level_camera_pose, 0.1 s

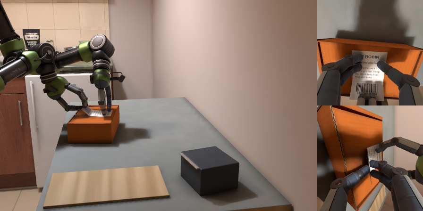R -282 339 1206, 79 61 0, 61 -79 1, 0, tips 0 -7 144, 12 7 146, -12 7 146. L -200 353 1206, 5 100 0, -1 1 -100, 30, tips 0 23 145, 12 -23 146, -12 -24 146. Base. Camera 444, 0 27 96, 100 0 0
R429585552579561500561421501000t500500500i500500500m500500500 L450588551505600500499501400030t500500500i500500500m500500500 B500500500

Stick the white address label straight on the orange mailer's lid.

R430585552579561500561421501002t500497500i500503500m500504500 L445591552504600501499501400030t500501501i500501500m500501501
